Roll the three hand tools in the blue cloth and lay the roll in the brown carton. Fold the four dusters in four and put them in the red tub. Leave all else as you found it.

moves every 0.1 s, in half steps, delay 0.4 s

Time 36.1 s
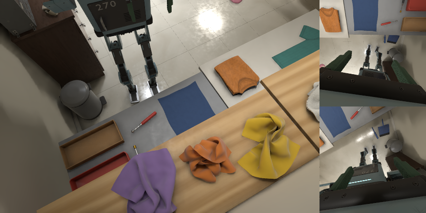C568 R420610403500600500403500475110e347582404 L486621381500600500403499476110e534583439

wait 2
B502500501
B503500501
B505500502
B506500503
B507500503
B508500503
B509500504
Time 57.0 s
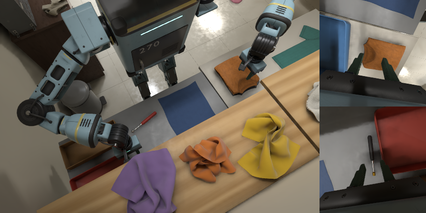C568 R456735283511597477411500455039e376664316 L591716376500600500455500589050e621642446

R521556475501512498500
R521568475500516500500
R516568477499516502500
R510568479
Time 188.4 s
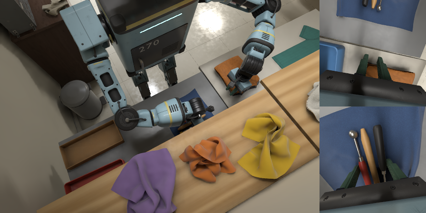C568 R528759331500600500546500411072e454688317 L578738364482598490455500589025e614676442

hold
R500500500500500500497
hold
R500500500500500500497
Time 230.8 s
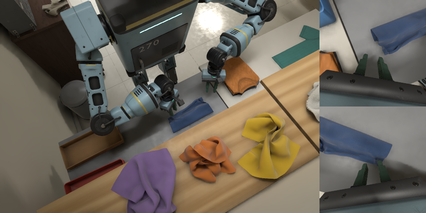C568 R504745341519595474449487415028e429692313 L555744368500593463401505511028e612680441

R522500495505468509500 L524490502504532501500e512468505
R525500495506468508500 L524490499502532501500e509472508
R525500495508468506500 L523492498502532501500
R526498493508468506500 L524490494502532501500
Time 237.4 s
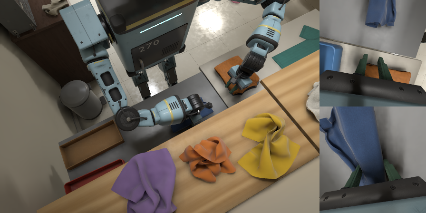C568 R526760336499600501545501411058e455685314 L577737366476596488454500589028e619662441

R500502500498500499509
hold
R500500500500500500497
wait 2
R500500500500500500509
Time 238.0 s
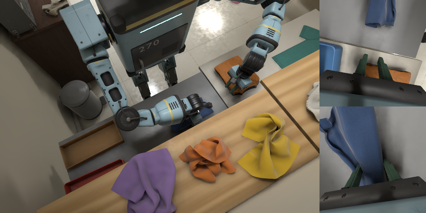C568 R526760336500600500545500411053e455685314 L577737366476596488454500589028e619662441

hold
hold
hold
hold
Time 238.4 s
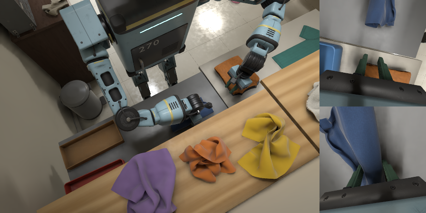C568 R526760336500600500545500411050e455685314 L577737366476596488454500589028e619662441

R500500500500500500497
R500500500500500500509
hold
R500500500500500500497
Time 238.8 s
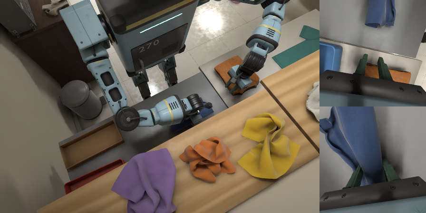C568 R526760336500600500545500411053e455685314 L577737366476596488454500589028e619662441

R500500500500500500509
R500500500500500500497
hold
hold
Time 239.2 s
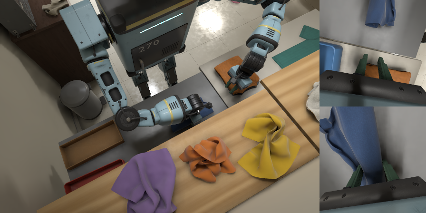C568 R526760336500600500545500411052e455685314 L577737366476596488454500589028e619662441

hold
hold
R500500500500500500497
R500500500500500500509
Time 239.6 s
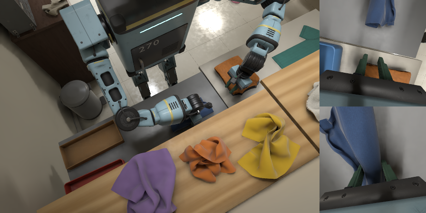C568 R526760336500600500545500411047e455685314 L577737366476596488454500589028e619662441

R500500500500500500497
hold
hold
hold
hold
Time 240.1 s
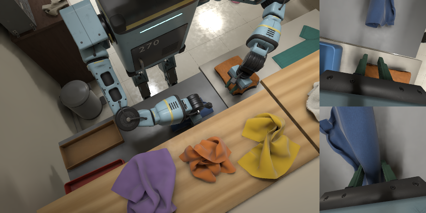C568 R526760336500600500545500411045e455685314 L577737366476596488454500589028e619662441

hold
R500500500500500500497
R500500500500500500496
hold
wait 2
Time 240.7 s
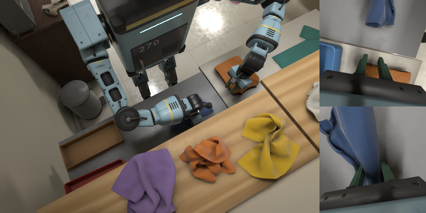C568 R526760336500600500545500411041e455685314 L577737366476596488454500589028e619662441

R500500500500500500496
R500500500500500500509
hold
hold
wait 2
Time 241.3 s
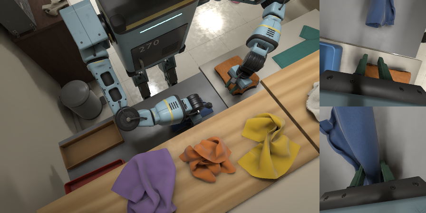C568 R526760336500600500545500411040e455685314 L577737366476596488454500589028e619662441

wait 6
R500492500
R500482500
R500478500
R497478500
R497480500500500500497
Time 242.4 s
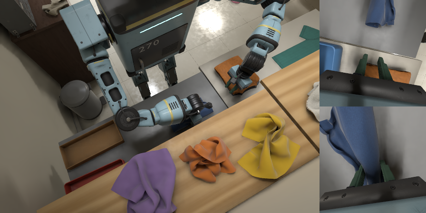C568 R526760336500600501545501411040e455685314 L577737366476596488454500589028e619662441

R498482499
R497482500500500500497
R494482500
R493482499500500500497
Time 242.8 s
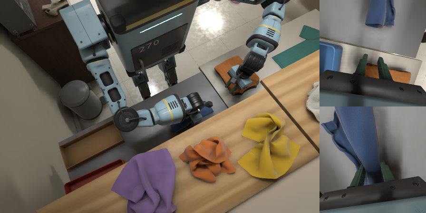C568 R526755336500600500545500411039e454683313 L577737366476596488454500589028e619662441

R493484499
R496492499500500500497
hold
R500500500500500500497
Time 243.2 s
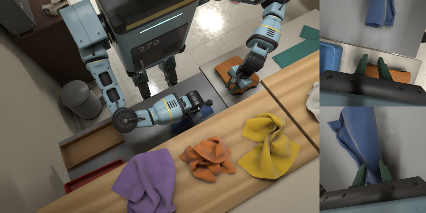C568 R525752336500600500545500411033e453681312 L577737366476596488454500589028e619662441

hold
R500500500500500500497
hold
R500500500500500500497
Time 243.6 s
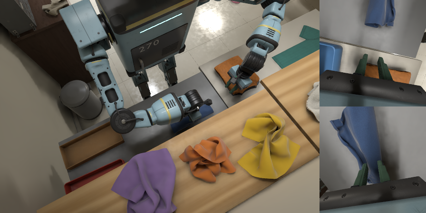C568 R524749336500600500545500411027e452680311 L577737366476596488454500589028e619662441

hold
R500500500500500500497
hold
R500500500500500500497
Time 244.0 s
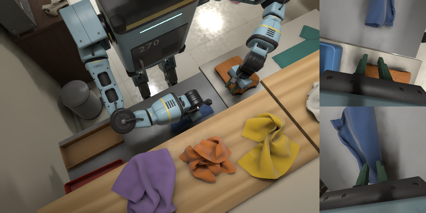C568 R524749336500600500545500411021e452680311 L577737366476596488454500589028e619662441

hold
R500500500500500500497
hold
R500500500500500500497
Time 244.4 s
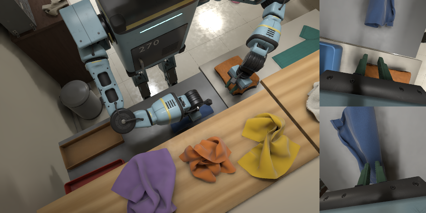C568 R524749336500600500545500411015e452680311 L577737366476596488454500589028e619662441

hold
hold
hold
hold
